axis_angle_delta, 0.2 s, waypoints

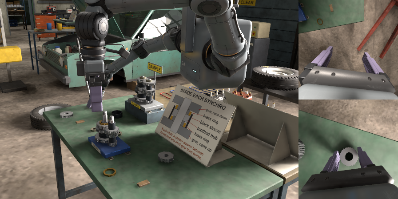R 488 -758 23, 38 -32 -87, -64 -77 0, 57. L 500 343 446, 0 0 -100, 0 100 0, 94. Base. Camera 529 1131 732, -22 -92 -34, -97 22 1

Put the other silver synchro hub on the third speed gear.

right position: 0.0 0.0 1.5; rotation: -0.64 0.69 -0.32 0.1; gripper: 4.7
left position: 0.0 0.0 0.0
base: 0.0 0.0 0.0
